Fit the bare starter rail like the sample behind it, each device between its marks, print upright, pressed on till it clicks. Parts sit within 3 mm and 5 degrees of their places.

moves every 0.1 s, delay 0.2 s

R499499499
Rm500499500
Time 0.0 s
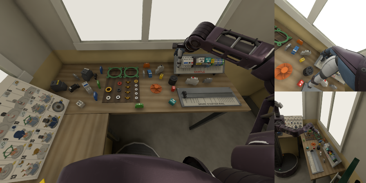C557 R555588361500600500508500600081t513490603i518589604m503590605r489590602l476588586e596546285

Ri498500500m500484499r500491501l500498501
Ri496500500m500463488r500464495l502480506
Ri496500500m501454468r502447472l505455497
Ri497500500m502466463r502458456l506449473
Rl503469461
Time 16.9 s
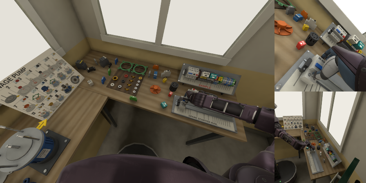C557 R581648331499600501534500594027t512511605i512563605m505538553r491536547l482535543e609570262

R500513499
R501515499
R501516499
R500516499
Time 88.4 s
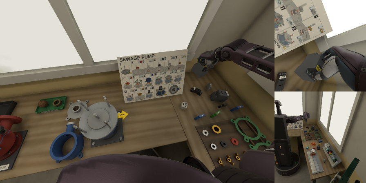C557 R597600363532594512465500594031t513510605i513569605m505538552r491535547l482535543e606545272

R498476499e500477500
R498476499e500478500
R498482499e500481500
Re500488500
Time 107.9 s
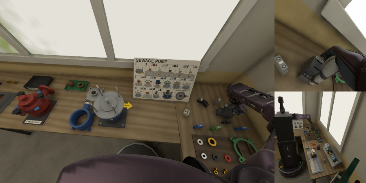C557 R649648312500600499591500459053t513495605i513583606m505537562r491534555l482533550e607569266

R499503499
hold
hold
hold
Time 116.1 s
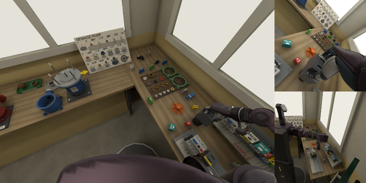C557 R596629296500600501447499585031t512509605i513568606m505538552r492536547l482535543e615551227

B446489456
B452491461
B458492466
B465493471
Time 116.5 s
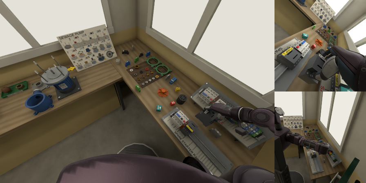C557 R596629296500600501447499585031t513509605i513568606m505538552r492536547l482535543e616551226

B473494478
B481495484
B489497490
hold
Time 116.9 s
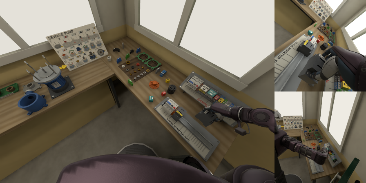C557 R596629297500600501447499585031t513509605i513568606m505538552r492536547l482535543e616551224

hold
hold
R496500501500496500500
R494501500500492500500
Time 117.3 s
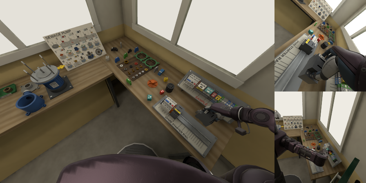C557 R596629296500600501447500584031t513509605i513568606m505538552r492536547l482535543e617551221

R491503501500487500500
R490504502500484500500
R489504503500482500500
R490504503500481499500
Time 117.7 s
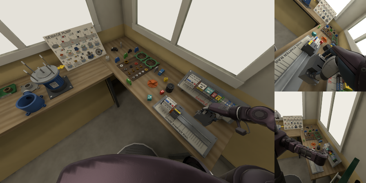C557 R594630297500600500436499577031t513509605i513568606m505538552r492536547l482535543e617552223

R489503503500480499500
R490503502500480500500
R491503502500481500500
R491504502500480500500
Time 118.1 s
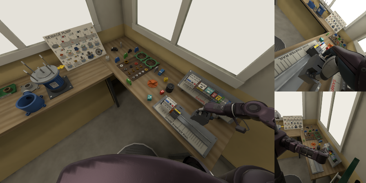C557 R590632298500600501418500558031t513509605i513568606m505538552r492536547l482535543e617554229

R491503502500480500500
R491503502500480500500
R491503502501480500500
R491503502501480500500
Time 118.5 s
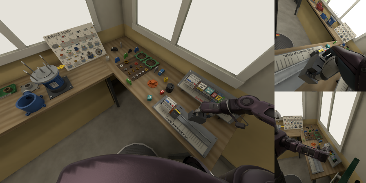C557 R587634298499600501406499533031t513509605i513568606m505538552r492536547l482535543e617556236

R491502501500481500500
R492502501500481499500
R492503501500480499500
R491503502500480500500
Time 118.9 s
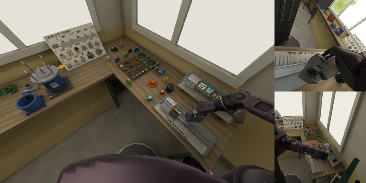C557 R584635299499600501400499507031t513509605i513568606m505538552r492536547l482535543e616558243

R491503502500480500500e495503521
R491503502500480500500
R491503502500481499500
R490504501500481500500
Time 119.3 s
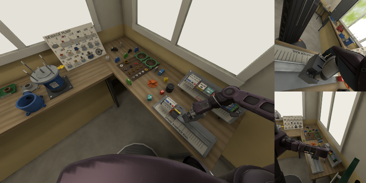C557 R581637300499600501402499478031t513509605i513568606m505538552r492536547l482535543e614561251

R490504502500480500500
R490504502500481500500
R491505502500482500500
R493506501500485500500
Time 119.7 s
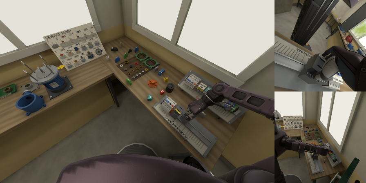C557 R578639301499600501412499453031t513509605i513568606m505538552r492536547l482535543e612563258

R496507500500490500500
R498506499501494499500
R499505499
R499503499
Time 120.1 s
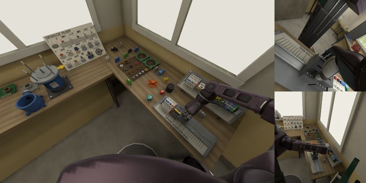C557 R576643301498600500422499438031t513509605i513568606m505538552r492536547l482535543e609565264

hold
hold
R499499500
hold
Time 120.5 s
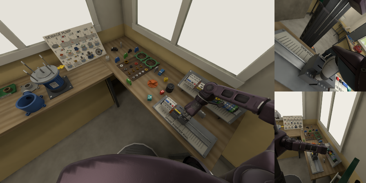C557 R576644301499600501423500437031t513509605i513568606m505538552r492536547l482535543e609566265

hold
hold
hold
hold
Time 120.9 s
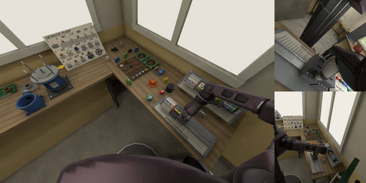C557 R576644301499600501423500437031t513509605i513568606m505538552r492536547l482535543e609566265

R499498497
hold
R499499498
hold
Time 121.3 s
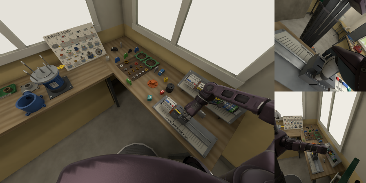C557 R576644301499600501423500437031t513509605i513568606m505538552r492536547l482535543e609566265

hold
hold
R497500502
R495501504
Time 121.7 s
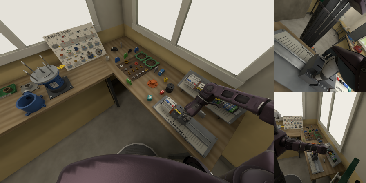C557 R576644301499600501423500437031t513509605i513568606m505538552r492536547l482535543e609566264

R494502505499500500500
R495502504
R497504502
R498505500e498500504
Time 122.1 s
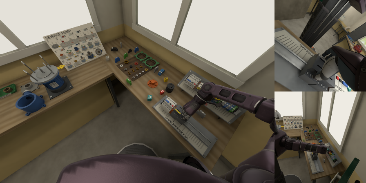C557 R574645302499600500423499437031t513509605i513568606m505538552r492536547l482535543e608567266

R498505500
R499504500
hold
hold
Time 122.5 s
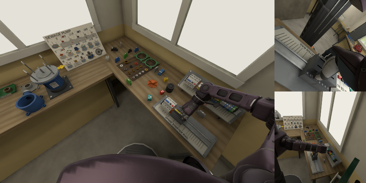C557 R574648303499600500423499437031t513509605i513568606m505538552r492536547l482535543e607567268

R499504499
R499506499
R499509499
R500512500
R500514500
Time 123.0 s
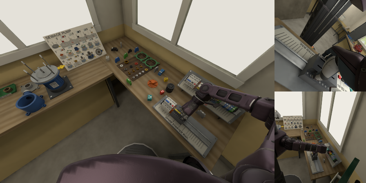C557 R574648303499600500423499437032t513509604i513568605m505538552r492536547l482535543e607568269

R500515500500500500500
hold
R500514500
R501510500
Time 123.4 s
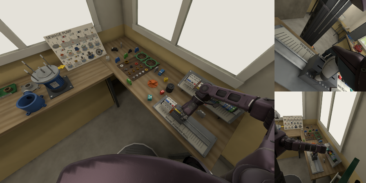C557 R575649304499600501423499437032t513508604i513567605m505538552r492536547l482535543e607569270

R501505500
R500502500
R500499500
R499498500
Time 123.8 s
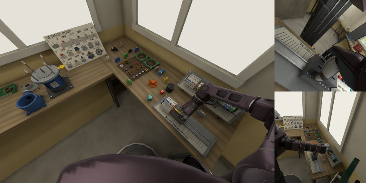C557 R575648303499600501423499437032t512508604i513567605m505538552r492536547l482535543e607568269

R499496500
hold
hold
Rt501515498
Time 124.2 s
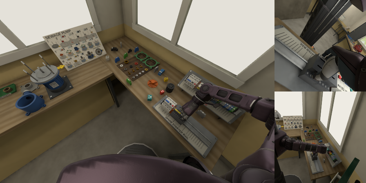C557 R574648303499600500423499437032t513509604i513568605m505538552r492536547l482535543e607568268

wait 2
R499499500t500508499i500491499
R498500500t499500500i500499500
Rt500498500i500502500
R498497500t500496500i500504500
R499487500t500490500i500511500m500499502r500500501l500500501
R501478500t500487500i500513500m500500505r500497503l501498502
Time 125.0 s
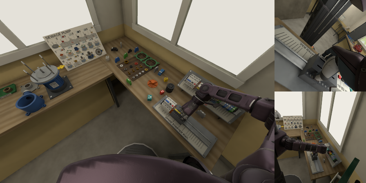C557 R574648303499600500423499437034t513507604i513570606m505538552r492536547l482535543e606568268

R504476500500504500500t500491500i500509500m500500506r500498505l501498504
R506480501499508500500t500497500m500500505r500499503l500499503
R509486501498513499500m500499504r500500502
R510491502499517499500t500501500m500499504r500500502l500501503
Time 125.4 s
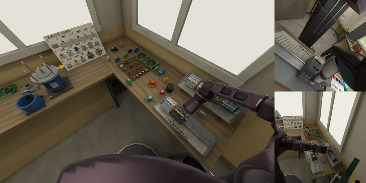C557 R575641304499600501422499438053t512495605i513583606m505538557r492534550l482533545e608565266

R510494502499520499500e507492486
R510496501499521499500r500500502l500500501
R510497501498521500500r500500502l500500501
R510499501498520500500
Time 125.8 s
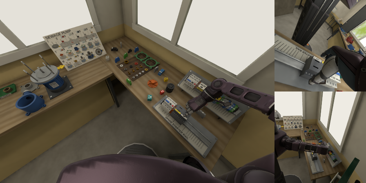C557 R579637304500600499410499456052t513496605i513583606m505536562r492534553l482534548e611562261

R510499502498520500500l501499501
R509499502499521499500r500500501
R509499501499521499500
R508499501499520500500
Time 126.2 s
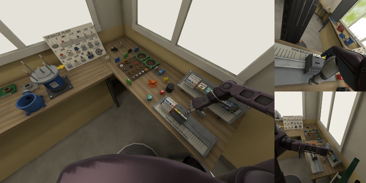C557 R583636305499600497401499484052t513496605i513583606m505537562r492534555l482533549e613561256

R509499502499520500500
R509499502498521500500
R509499502498521500500
R510498501499521501500
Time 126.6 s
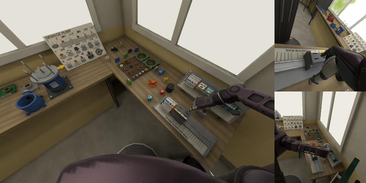C557 R587636306499600495401499512052t513496605i513583606m505537562r492534555l482533550e615560251

R510498501499521501500
R511499501499520500500
R511499502499519500500
R511499502499518501500
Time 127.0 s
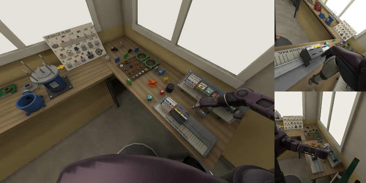C557 R591636306496600494409499540052t513496605i513583606m505537562r492534555l482533550e616559245

R509499502499515501500
R508499501499511500500
hold
R501499500500502500500
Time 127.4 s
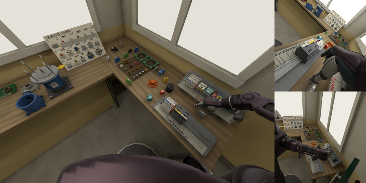C557 R595635307493600493421499562052t513496605i513583606m505537562r492534555l482533550e617558241

hold
hold
hold
B503501502
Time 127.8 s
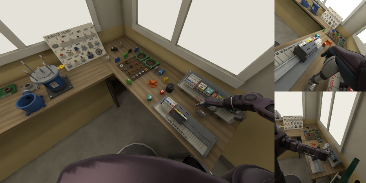C557 R597635307493600493425499566052t513496605i513583606m505537562r492534555l482533550e617558241

B508504507
B515508513
B523512518
B530515523
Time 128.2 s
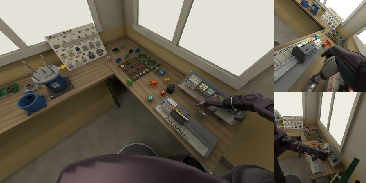C557 R597635308493600493425499566052t513496605i513583606m505537562r492534555l482533550e617558240

B535518528
B540521533
B544523536
B549526540
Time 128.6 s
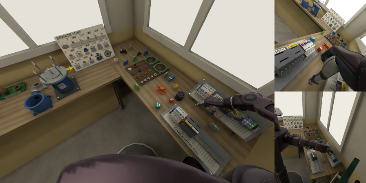C557 R597635307493600493425499566052t513496605i513583606m505537562r492534555l482533550e617558237

B553529544
B557531547
B559532549
B562534551
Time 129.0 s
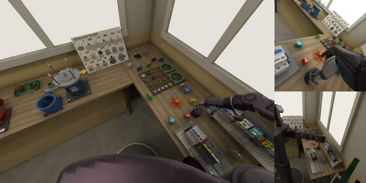C557 R596635307493600493425499566052t513496605i513583606m505537562r492534555l482533550e618558236

B563535552
B564535553
B565535554
B564535553
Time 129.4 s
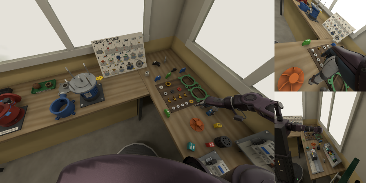C557 R597635307493600493424499566052t513496605i513583606m505537562r492534555l482533550e618558234

B563535552
B561533550
B559531548
B557531547
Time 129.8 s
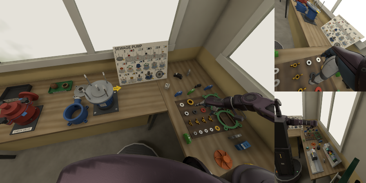C557 R597635307493599493424499566052t513496605i513583606m505537562r492534555l482533550e618558234

B553529544
R498499500 B549526540
B544523536
B539521532
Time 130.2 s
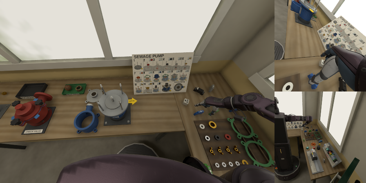C557 R597635307493599493424500566052t513496605i513583606m505537562r492534555l482533550e618558235

B533517527
B528514523
B521511517
B515508512
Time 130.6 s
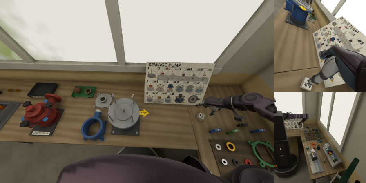C557 R597635307493600493424499566052t513496605i513583606m505537562r492534555l482533550e618558237

B508504507
hold
hold
hold
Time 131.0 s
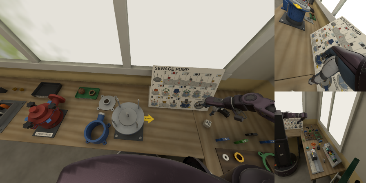C557 R597635307493600493424499566052t513496605i513583606m505537562r492534555l482533550e617558239

hold
hold
R499491500
R499483499
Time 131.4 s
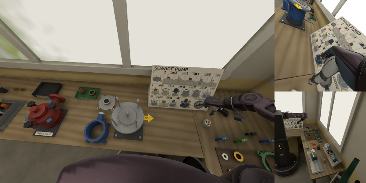C557 R597635307493600493425499566052t513496605i513583606m505537562r492534555l482533550e617558241

R499479499
R499483499
R499490500
hold
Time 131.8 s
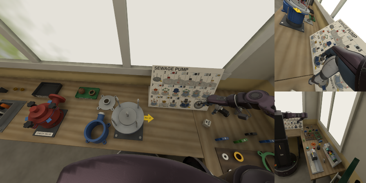C557 R597629307493600493425499566052t513496605i513583606m505537562r492534555l482533550e617556239

hold
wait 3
R499500502
hold
hold
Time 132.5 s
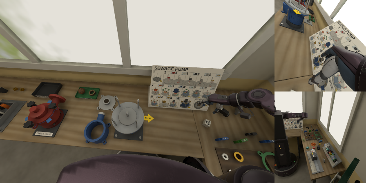C557 R597628307493600493425499566052t513496605i513583606m505537562r492534555l482533550e617556238

hold
R502501500500504500500
R506502501499508500500
R511504501499513501500
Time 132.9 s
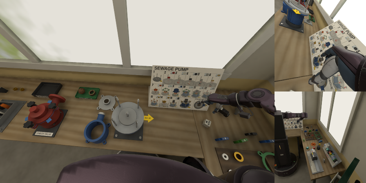C557 R597628308493600493425499566052t513496605i513583606m505537562r492534555l482533550e617556238

R513504502499516501500
R514505502499519501500
R514504502499520501500
R513504502499520501500
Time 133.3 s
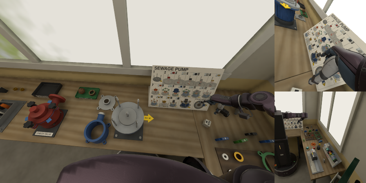C557 R601630308490599493438499579052t513496605i513583606m505537562r492534555l482533550e617556237

R512504502500521501500
R511504502500521501500
R511504502500520501500
R511504501499520501500
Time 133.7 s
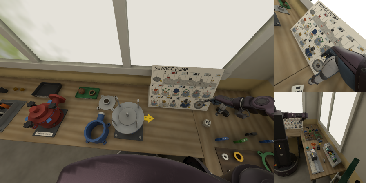C557 R607631309487599496463499593052t513496605i513583606m505537562r492534555l482533550e617555234

R511504501499520501500
R510503502500520501500
R510503502500520502500
R510504501500521502500
